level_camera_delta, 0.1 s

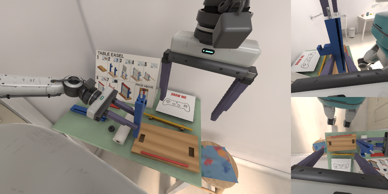R 113 224 199, 0 100 0, -87 0 49, 128. L -35 367 240, 85 46 -26, -29 0 -96, 39. Base. Camera 544, 0 70 71, 100 0 0

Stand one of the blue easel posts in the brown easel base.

R500500500 L511513501496499489490 B500500500
